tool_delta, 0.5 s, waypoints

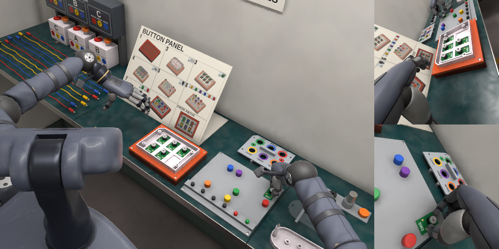R 324 849 677, 0 100 0, 6 0 100, 9, tips 15 29 124, 15 64 125, 6 44 74, -10 41 66, -21 39 59. L -165 792 946, 17 98 -5, -96 17 24, 96, tips 16 33 110, 21 -126 110, 4 -127 112, -12 -128 108, -30 -122 87. Camera 1724, 4 66 75, 100 -6 0

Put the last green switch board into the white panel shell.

R500500504500500500491t501505499i501493499m500500497r500500497l500501497 L500500500t500500500i500500500m500500500l500500500
